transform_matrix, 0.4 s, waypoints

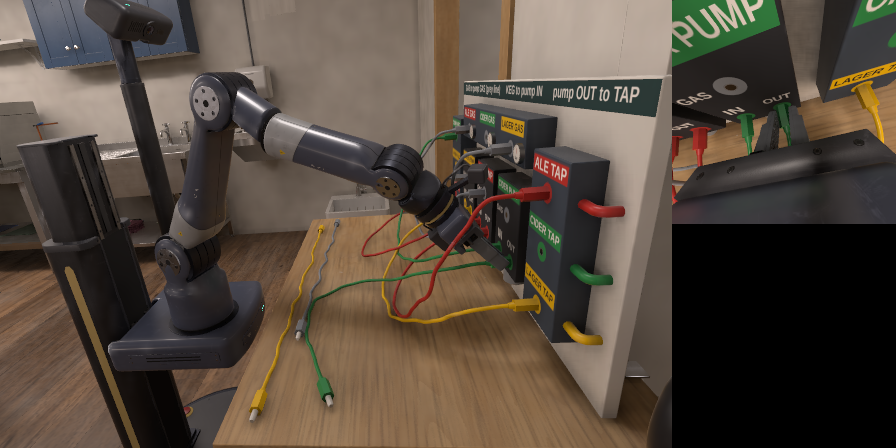R 686 -176 113, 71 -2 -71, -3 -100 0, 17. Base. Camera 489 -757 404, -10 94 -34, 99 7 -10
matrix: 0.706 -0.027 0.708 0.686 -0.022 -1.000 -0.016 -0.176 0.708 -0.004 -0.706 0.113; gripper: 0.017
base: 0.000 0.000 0.000

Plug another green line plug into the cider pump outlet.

matrix: 0.705 -0.027 0.708 0.685 -0.022 -1.000 -0.016 -0.176 0.708 -0.004 -0.706 0.113; gripper: 0.028
